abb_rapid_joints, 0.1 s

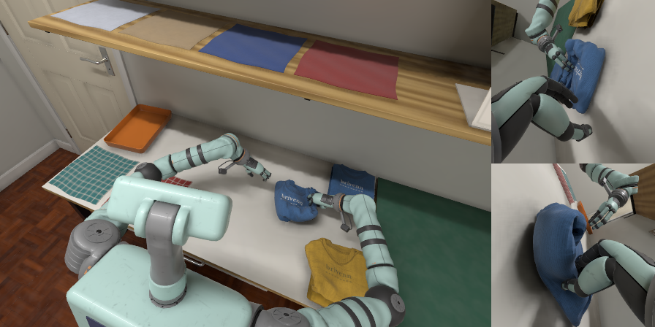R joints 57 62 -34 80 136 -71 -63, 617 -238 833, 33 26 -91, 0 96 27, 2, tips 9 28 104, 18 41 105, 3 44 108. L joints 79 35 -44 84 99 -74 -20, 614 -12 886, 32 -9 -94, 0 99 -10, 41, tips 13 -12 104, 17 -66 105, 3 -66 105. Torso joints 145. Base. Camera 4 -168 1641, 64 22 -74, 38 -92 5
T_ROB_R: MoveAbsJ [57.2,61.6,-33.6,79.6,136.4,-71.3,-63.1], vmax, fine, tool0;
T_ROB_R: g_MoveTo 2.3;
T_ROB_R: Set_thumb [9.5,27.7,104.3];
T_ROB_R: Set_index [18.0,41.4,105.3];
T_ROB_R: Set_middle [2.9,44.0,108.2];
T_ROB_L: MoveAbsJ [79.4,35.2,-43.9,84.4,99.3,-73.7,-19.6], vmax, fine, tool0;
T_ROB_L: g_MoveTo 41.1;
T_ROB_L: Set_thumb [12.8,-12.4,104.1];
T_ROB_L: Set_index [17.4,-65.7,104.9];
T_ROB_L: Set_middle [3.4,-66.4,105.3];
Set_torso [144.7];
Set_base [0.0,0.0,0.0];

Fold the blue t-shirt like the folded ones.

T_ROB_R: MoveAbsJ [56.2,60.7,-32.9,78.6,137.0,-71.2,-64.7], vmax, fine, tool0;
T_ROB_R: g_MoveTo 0.0;
T_ROB_R: Set_thumb [18.0,68.8,80.3];
T_ROB_R: Set_index [14.0,14.6,88.3];
T_ROB_R: Set_middle [4.7,24.2,95.7];
T_ROB_L: MoveAbsJ [79.4,35.1,-43.9,84.4,99.3,-73.7,-19.6], vmax, fine, tool0;
T_ROB_L: g_MoveTo 41.5;
T_ROB_L: Set_thumb [12.9,-12.1,104.2];
T_ROB_L: Set_index [17.4,-65.9,104.9];
T_ROB_L: Set_middle [3.4,-66.5,105.2];
Set_base [-0.2,0.0,0.0];
